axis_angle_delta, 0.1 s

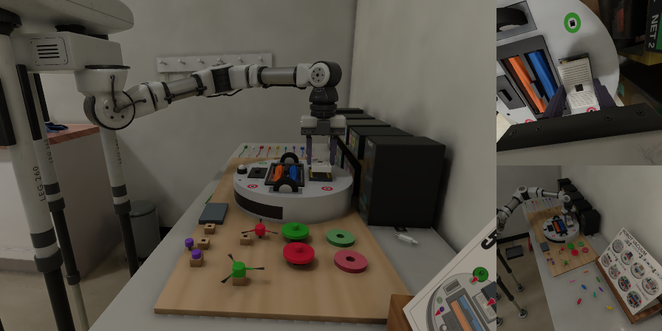R 803 64 127, 0 0 -100, 100 -2 0, 50. Base. Camera 720 -696 339, -15 95 -29, 99 15 -2

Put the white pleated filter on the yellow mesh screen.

position: 0.0 0.0 -0.3; gripper: 4.6
base: 0.0 0.0 0.0
